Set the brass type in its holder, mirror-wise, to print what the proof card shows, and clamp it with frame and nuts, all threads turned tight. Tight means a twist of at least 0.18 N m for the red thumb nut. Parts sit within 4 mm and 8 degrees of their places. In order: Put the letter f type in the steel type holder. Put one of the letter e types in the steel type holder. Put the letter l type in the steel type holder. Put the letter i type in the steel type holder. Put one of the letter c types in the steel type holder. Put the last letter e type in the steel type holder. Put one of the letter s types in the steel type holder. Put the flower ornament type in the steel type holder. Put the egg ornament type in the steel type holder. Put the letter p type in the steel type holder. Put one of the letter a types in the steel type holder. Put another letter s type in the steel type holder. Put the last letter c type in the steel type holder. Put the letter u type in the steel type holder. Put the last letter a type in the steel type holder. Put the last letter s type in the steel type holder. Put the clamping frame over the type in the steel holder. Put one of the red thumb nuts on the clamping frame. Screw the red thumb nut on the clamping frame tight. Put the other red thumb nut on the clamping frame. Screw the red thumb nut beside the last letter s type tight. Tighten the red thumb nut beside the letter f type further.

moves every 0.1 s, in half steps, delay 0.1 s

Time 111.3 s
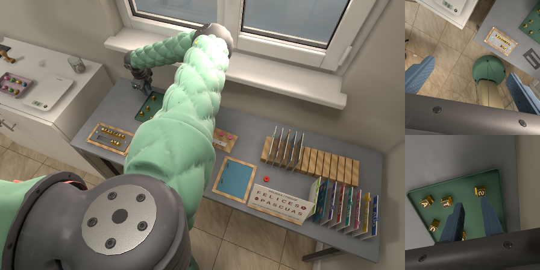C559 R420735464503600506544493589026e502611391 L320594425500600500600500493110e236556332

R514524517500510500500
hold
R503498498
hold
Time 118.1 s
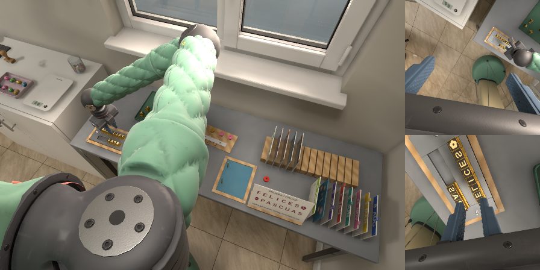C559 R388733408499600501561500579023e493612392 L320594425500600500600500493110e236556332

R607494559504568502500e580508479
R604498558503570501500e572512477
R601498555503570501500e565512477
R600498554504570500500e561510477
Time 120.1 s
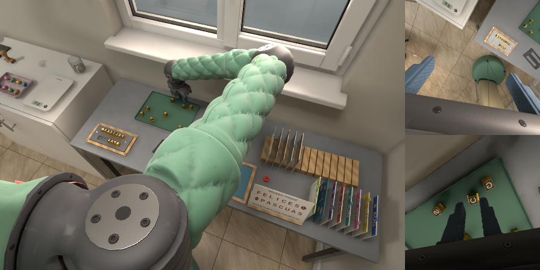C559 R465739452507599508576500434023e540616375 L320594425500600500600500493110e235557332

R501534497500498500500
R502540499e466532508
R502534499
R501526497
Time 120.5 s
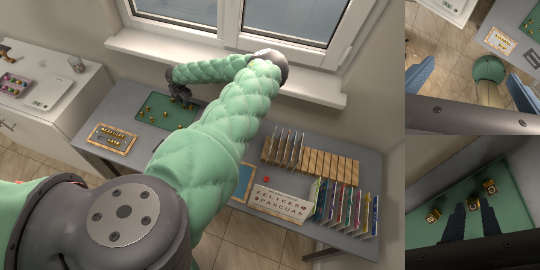C559 R465747452507599507576500435023e538620375 L320594425500600500600500493110e235557332

R501516497
R501504497
hold
R503498498500500500477
hold
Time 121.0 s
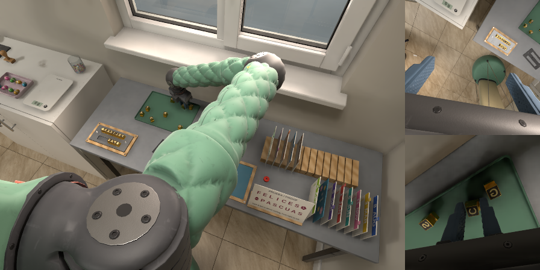C559 R465750452507599508576500435023e536623375 L320594425500600500600500493110e235557332

hold
R501496497
hold
hold
R501472497
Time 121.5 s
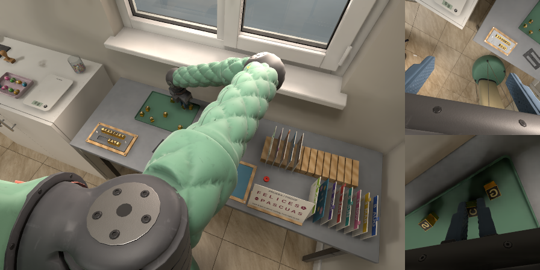C559 R465751452507599507576500435015e536623375 L320594425500600500600500493110e235557332

R499448494500498500500
R493430479500490500500e514466504
R483428459500482500500e518460503
R465434451500472500500e508466507
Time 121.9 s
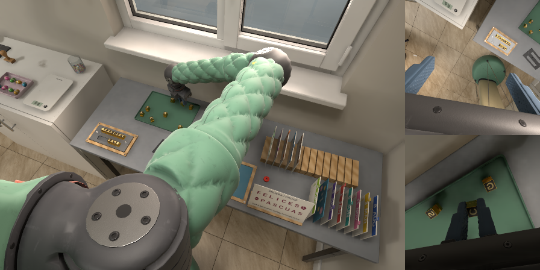C559 R464742450507599508578500438015e540617374 L320594425500600500600500493110e235557331

R441448444498462501500e493478511
R414466443498452501500e465486524
R393478441500440500500e450496529
R382488443500432500500e435500535
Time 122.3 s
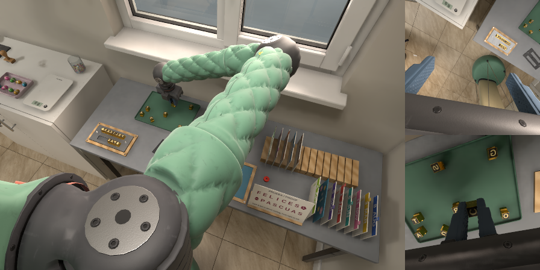C559 R452731439504599509592500461015e541610376 L320594425500600500600500493110e235557331

R383494444500430500500e426506535
R386498445500430500500e423504535
R389496446498430501500e416506534
R386496445498428501500e409508534
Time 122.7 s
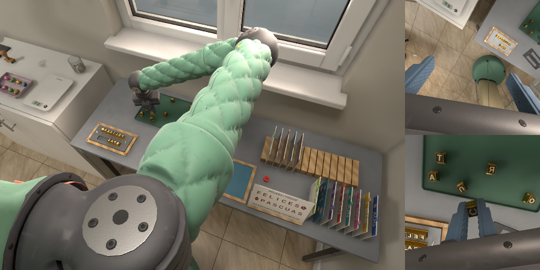C559 R427730428499599510599500510015e528609383 L319594425500600500600500493110e235557332

R387496447500428500500e411504530
R383496445500428500500e401506529
R386498445500432500500e401508524
R386504445500438500500e398514519
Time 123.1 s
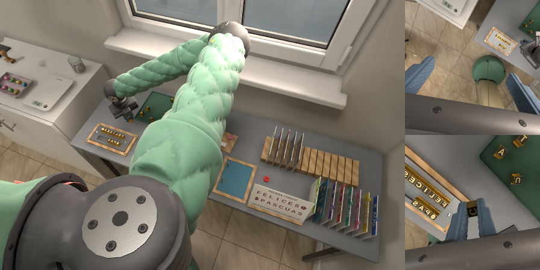C559 R401730417495600508580500561015e510608389 L320594425500600500600500493110e236557332

R389514446501442502500e395522514
R407528454499452503500e404532506
R428540463498464501500
R458546478500478500500
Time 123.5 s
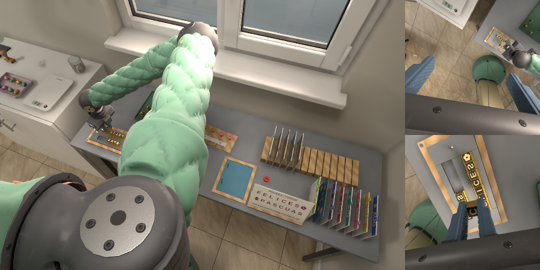C559 R378733406491600505547500588015e490611393 L319594425500600500600500493110e236557332

R481542488
R496524493
hold
R502496499
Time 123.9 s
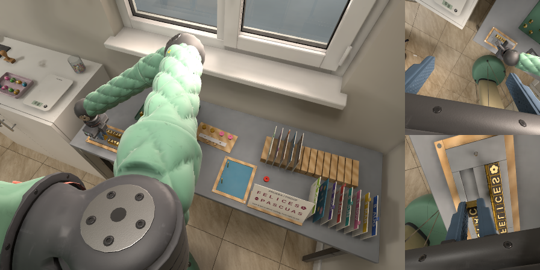C559 R371742403491600504538500592015e482618391 L320594425500600500600500493110e236556332

R501496497500498500500
hold
hold
R502502499
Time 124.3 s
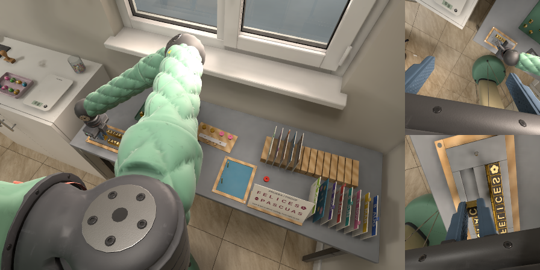C559 R371742403491600503537500593015e482618391 L320594425500600500600500493110e236557332

R502508499
R501516497
R502520496e483520494
R503520498e483518494
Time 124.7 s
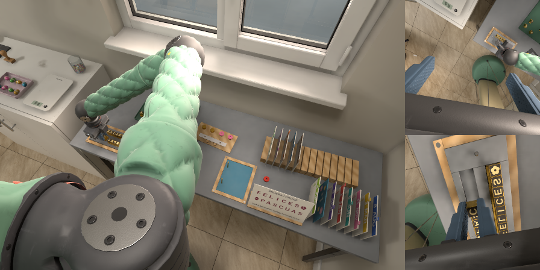C559 R371745403491600503537500593015e482620391 L320594425500600500600500493110e236557332

R503516498
R502512496
R504508495
R503504498
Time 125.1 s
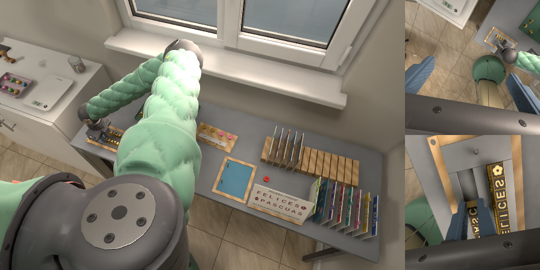C559 R372749403491600503537500593015e481622390 L320594425500600500600500493110e236556332

R503500498
hold
hold
R502498499500500500510
R502498499500500500508
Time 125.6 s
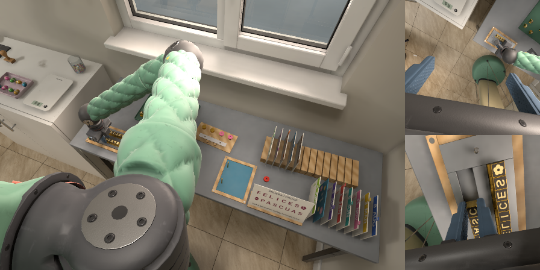C559 R372750403491600504537500593015e481622390 L320594425500600500600500493110e236556332

hold
hold
R502484496
R502462496
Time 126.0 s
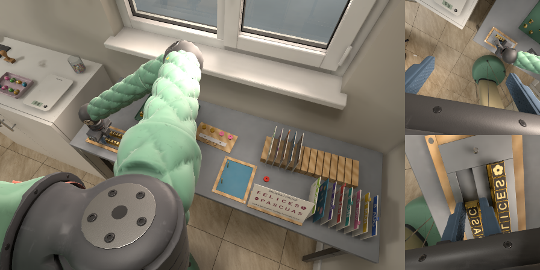C559 R372750403491600503537500593023e481623390 L320594425500600500600500493110e236556332

R503444498500508500500e505474509
R504436500500520500500e508470509
R516442507499534498500e515478505
R535456517499546498500e526488501
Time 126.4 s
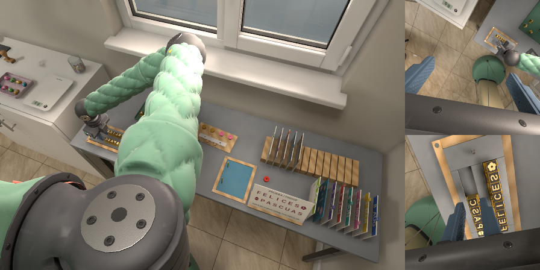C559 R372740403491600504544500590023e484616392 L320594425500600500600500493110e236556332

R548470523499556498500e537498497
R555480528499564498500e538508494
R558486529499570498500e541514491
R557492527497570499500e534518490
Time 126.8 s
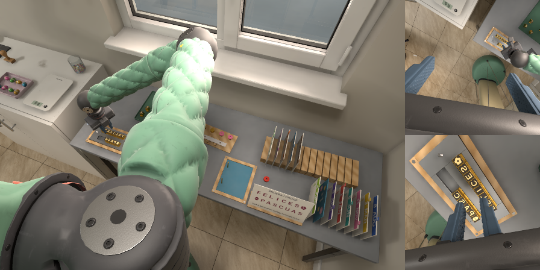C559 R381733408495600506575500566023e493614392 L320594425500600500600500493110e236557332

R552494526497570499500e531518489
R549494525497570499500e528520489
R551496524497570499500e530522488
R551498524497568499500e527522487
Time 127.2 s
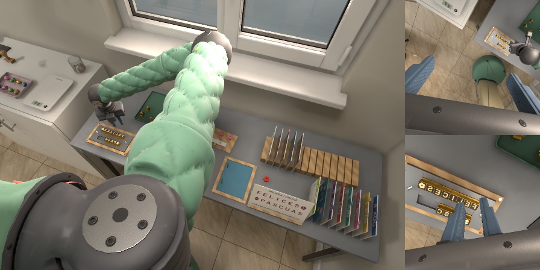C559 R392732414499600506598500519023e502616389 L320594425500600500600500493110e236556332

R553498525497570499500e529522486
R549496525498570501500e524524486
R551500524498568501500e526522485
R552500526498570501500e528522484
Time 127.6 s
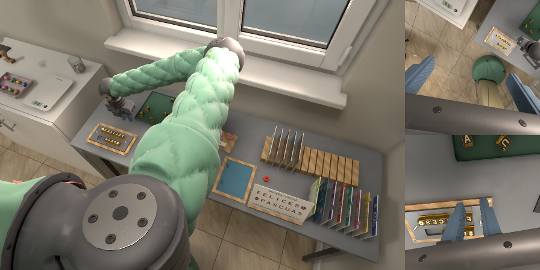C559 R403732420501600503595500468023e511619386 L320594425500600500600500493110e236556332

R554500527498568501500e528522484
R555502528499568503500e530520483
R558508529499566503500
R558514529499560503500
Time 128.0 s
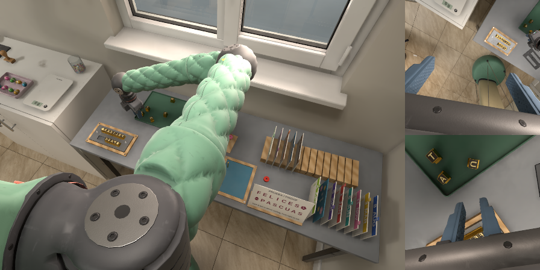C559 R414733426501600501566500425023e519622382 L320594425500600500600500493110e236557332

R548520523498544501500
R535528517500524500500
R518526508500510500500
hold
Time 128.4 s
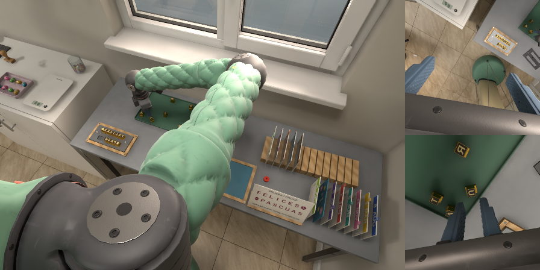C559 R424738432500600500538500408023e525627378 L320594425500600500600500493110e236557332

R502498499
hold
hold
R501514497e480508505
